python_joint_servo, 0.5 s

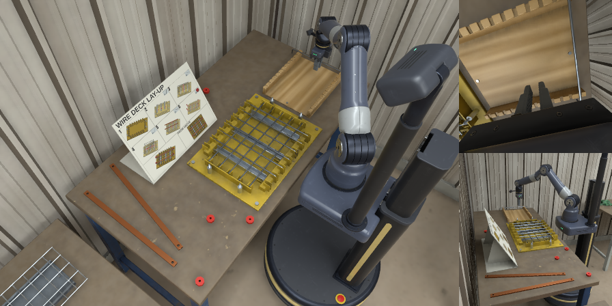R joints 50 55 58 0 67 -50, 434 -441 951, 0 1 -100, 0 -100 -1, 16. Torso joints 551. Base. Camera -86 917 2220, 35 -46 -81, -80 -60 0
arm.servo_j([0.869, 0.968, 1.013, 0.005, 1.166, -0.875])
arm.gripper.move(0.016)
torso.move(0.551)
base.move(0.000, 0.000, 0.000)

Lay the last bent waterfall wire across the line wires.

arm.servo_j([0.964, 1.249, 0.473, 0.002, 1.420, -0.968])
